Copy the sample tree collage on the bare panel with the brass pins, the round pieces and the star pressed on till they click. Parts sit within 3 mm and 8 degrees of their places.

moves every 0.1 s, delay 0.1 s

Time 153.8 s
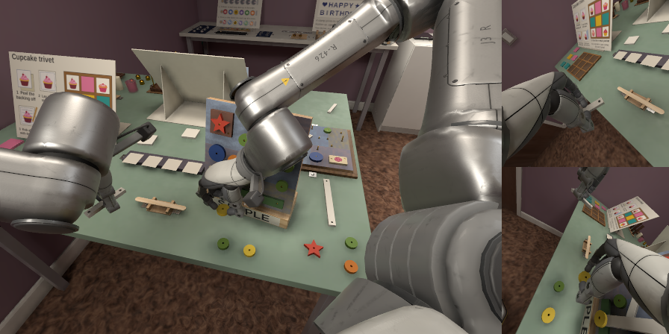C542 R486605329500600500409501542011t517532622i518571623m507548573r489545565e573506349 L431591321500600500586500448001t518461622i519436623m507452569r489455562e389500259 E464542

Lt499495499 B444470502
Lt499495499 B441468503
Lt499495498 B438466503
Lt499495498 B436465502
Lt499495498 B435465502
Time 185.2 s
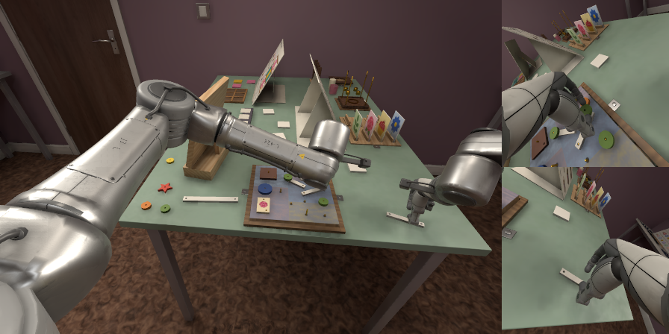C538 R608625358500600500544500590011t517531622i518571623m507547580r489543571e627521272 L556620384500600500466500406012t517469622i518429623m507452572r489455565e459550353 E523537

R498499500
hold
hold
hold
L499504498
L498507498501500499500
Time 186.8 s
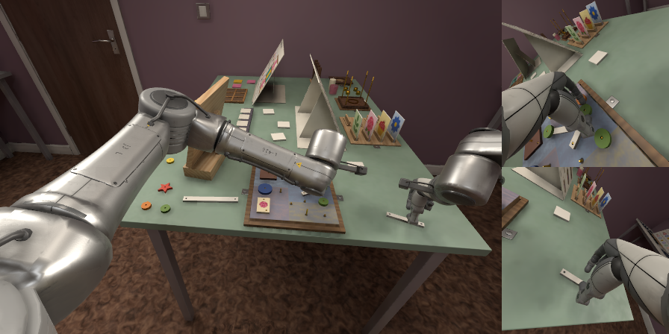C538 R608625358500600500544500590011t517531622i518571623m507547580r490543571e627521272 L556625384501600501466501406014t516470622i518427623m507452572r489455565e458554353 E523537

Lt500501500i500499500
Lt499504500i499497500
Lt499504500i499496500
Lt499504500m500500503r500501502
Li500499500m500501505r500501504
Lm500501506r500501505
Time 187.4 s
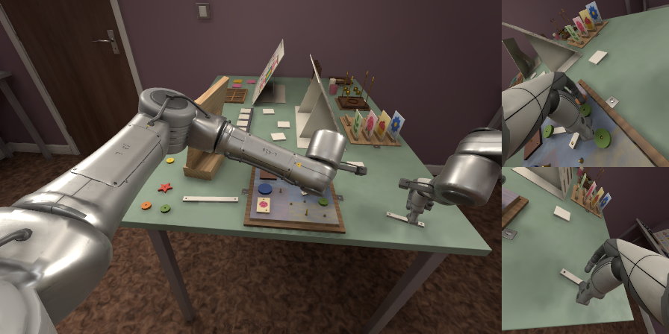C538 R608625358500600500544500590011t517531622i518571623m507547580r490543571e627521272 L556625384501600501466501406020t516474622i517423624m507453575r489456567e458554353 E523537

Lt500501500m500500505
L500498499m500500503r500500502
L500496499r500500501
L499494499r500500501
L499492500
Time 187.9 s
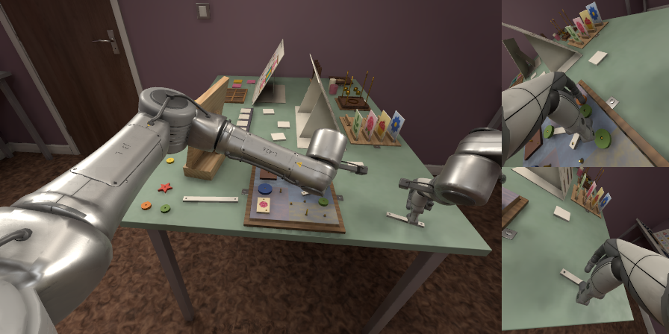C538 R608625358500600500544500590011t517531622i518571623m507547580r489543571e627521272 L556624384501600501466501406021t515475622i517423624m507453580r489456571e458553353 E523537

L499491500499500501500t500498500i500502500
L498493500t501495500i501505500
L498496500t501495500
L498499500t501495500i501505500
Lt501495500i500505500
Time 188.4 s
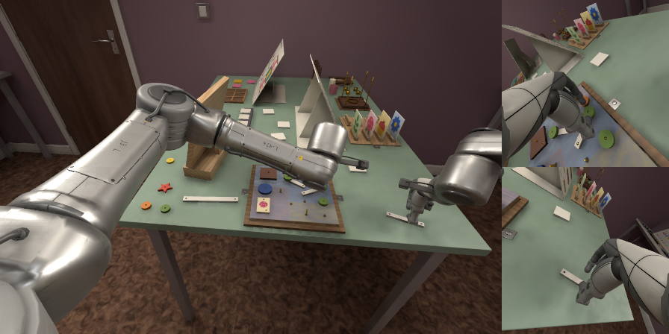C538 R608625358500600500544500590011t517531622i518571623m507547580r489543571e627521272 L555621384500600500466500406013t516470622i518429624m507453580r489456571e458551353 E523537

Lt500499500i500501500
Lt500496499i500504499m500500499r500500499
Lt500498500i500501500m500500501r500500501
Lt500498500i500502500m500500501r500501500
Lt500495499i500504499m500500498r500500498
Lt500499500i500501500m500499500r499500500
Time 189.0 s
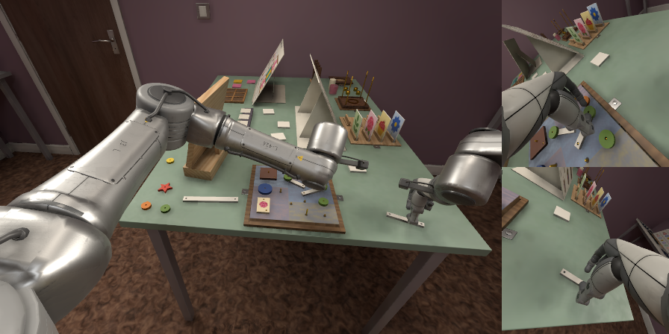C538 R608625358500600500544500590011t517531622i518571623m507547580r490543571e627521272 L555621384500600500466500406004t517464622i518434623m507453579r489457570e458551353 E523537

L498500500m500500501r500500501
Lt500502501
L498500500
Lt500501500
hold
L499499499
R500503499 Lt500496500i500503500
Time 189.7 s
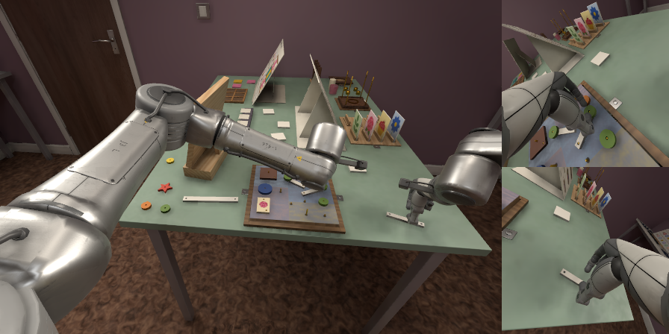C538 R608625358500600500544500590011t517531622i518571623m507547580r490543571e627521272 L555622385500600500466500406006t517466622i518433624m507453580r489457572e458552353 E523537

R500511498 L499500499t501495500i501505500
R500517498 L499501499t501495500
R499515499 Lt501495500i501505500
R499511499 L499501499t501495500i500505500
R499506499 L499501499t501495500i500505500
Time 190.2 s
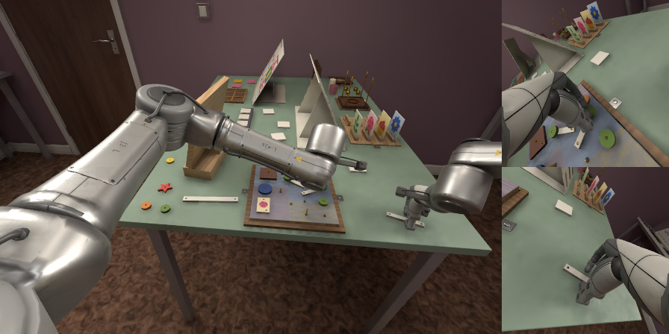C538 R608632358500600500544500590011t517531622i518571623m507547580r490543571e627525274 L555622385500600500466500406000t518458622i519440624m507453580r489457572e458552353 E523537

R499504499t500503500i500497500 L499503499t501495500i500505500
Rt501504500i501496500 L500506499t500499500i500501500e505503501
Rt501504500 L499510499t500497498i500503498m500500498r500499498e504506500
R499502499t501504500i501496501 L499514498m500500496r500500497e504510500
Rt501504500i500497501 L499517498t500496499r500500497e502511499
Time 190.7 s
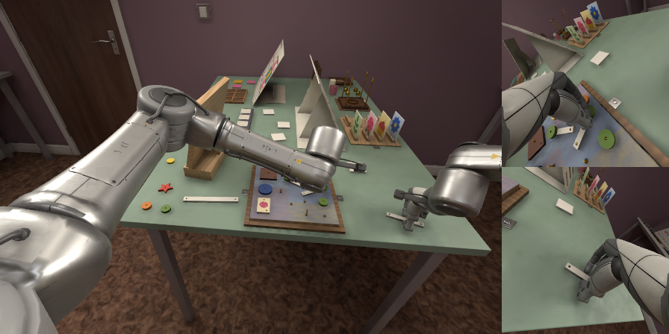C538 R608632359500600500544500590005t517536622i519567623m507547580r489543571e627526276 L555624386500600500466500406000t519456621i520442621m507453579r489456570e458553354 E523537

Rt501504500i500496501 L499519498i500503500m500500496r500500497e503510499
Rt501504500i500496500 L499520498m500500497r500500497
Rt500501500i500499500 Lm500500497r500500497
Rt500503499i500497498m500500498r500500498 Lm500500497r500500497
Rt500504498i500496498m500500496r500500497 L499520498
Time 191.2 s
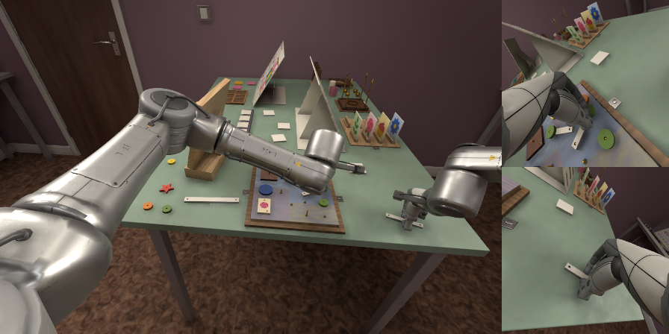C538 R609633359500600500544500590001t518538622i519564623m507547580r489543571e628527277 L556625386501600501466501406000t519456620i520442621m507453573r489456565e459554354 E523537

Rt500505498r500500497 Lm500500497r500499498
Rt500504499i501496499m500500496r500500497 L499514498
Rt500504499m500500497r500500497 L499502498
Rt500504499m500500497r500500497 L496489498500499501500m500499499r500499498
Rt500504499i500497500m500500497r500500497 L491478496500497501500t500497500
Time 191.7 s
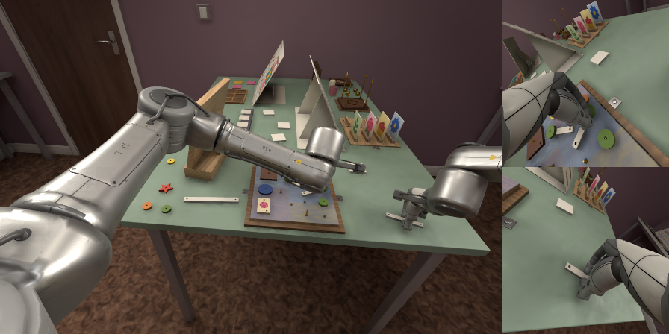C538 R608633359500600500544500590000t518538621i519563622m507547574r490543566e627526275 L555623385500600500466500406000t519455622i519442623m507453570r489455563e458552353 E523537

R499498498 L479471494500494500500t500499499i501502499r500499500
R499490498t500505499i500498500m500501497r500501498 L463476492500489500500t498507500i499494500m500500502r500501504e473481500
R495481499 L450482492500485500500t497516501i498485501m499501508r500501506
R489472501t500505499r500501498 L444488492500484501500t497519501i497482501m499499508r500501506
R479469504500501499500t500505499r500501499 L442492493500485501500m500500503r500501506
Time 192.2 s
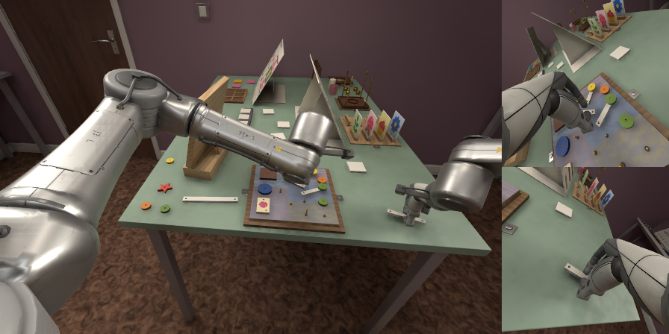C538 R605624359500600500545500590001t518539622i519564623m507548570r489545563e627522273 L532612381500600500488500401016t516471623i517426624m507452577r489456568e442544353 E523537

R466472507t500505499 L442494496500487501500m500500502e458493494
R455478510500502500500 L442494500499489501500m500501503e458490491
R450485512500502500500 L442494502499491501500e455490488
R448492512500502500500 L442495502499493501500e454493485
R448495512500502500500 L442496502500494501500e452493482
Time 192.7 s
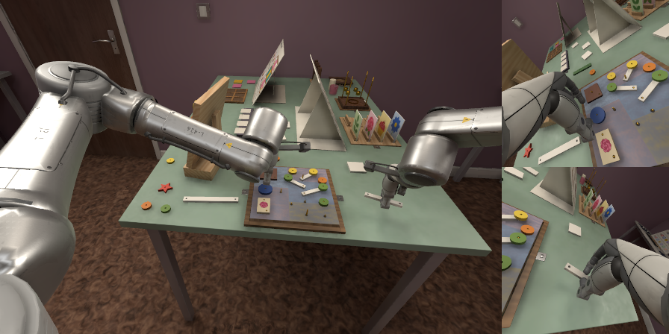C538 R584616364500600500547500588001t518539622i519564624m507548570r489545562e615516282 L506609381500600500504500400021t515475623i517423624m507453580r489457571e419540347 E523537

R448497511500502500500 L443499500500496501500
R448498512e462503526 L444502498500497501500
R448499512500501500500 L444505496
R449500512500502500500 L444508495499499500500
R449500511 L445510495
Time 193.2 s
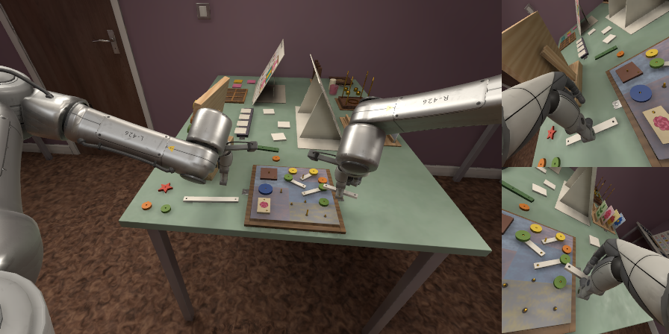C538 R558615370501600499550500587001t518539622i519564624m507548570r489545562e595517295 L476611380500600500509500400021t515475623i517423624m507453580r489457571e394538333 E523537

R449499511501502501500 L445510496500500500500
R453501510 L445510499500501501500
R459504509501501500500 L445510502500502500500e469491464
R470507507 L447510508500503500500e474490467
R482509504500501500500 L448509515500504500500
